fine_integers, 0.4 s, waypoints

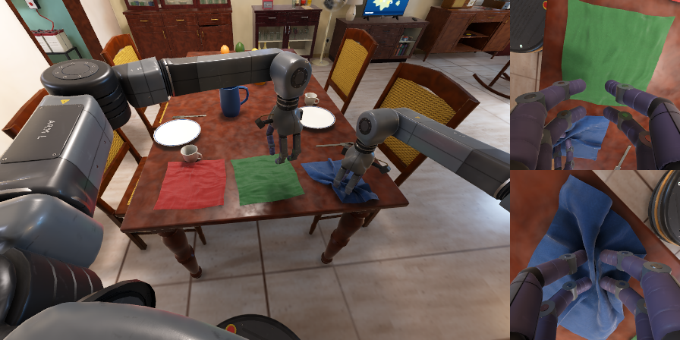R 704 -109 787, 1 0 -100, -93 36 -1, 15, tips 22 -18 175, 22 16 174, -22 16 174, -22 -15 174. L 640 136 913, 0 0 -100, 75 66 0, 26, tips 22 23 176, 22 -22 176, -22 -22 176, -22 22 176. Camera 125 29 1374, 64 25 -72, 36 -93 0
70438,-10903,78700,-17759,25843,-119,1522,2209,-1803,17489,2211,1639,17415,-2211,1626,17442,-2211,-1451,17429,64003,13560,91326,-12899,-28616,58,2562,2211,2252,17604,2211,-2229,17601,-2211,-2228,17601,-2211,2235,17599

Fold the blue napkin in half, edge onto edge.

67305,-13036,78682,-17780,25885,-47,1327,2209,-1729,17491,2211,1621,17425,-2211,1501,17440,-2211,-1326,17427,64006,13575,91309,-12897,-28618,47,2567,2211,2217,17582,2211,-2218,17619,-2211,-2217,17619,-2211,2223,17617
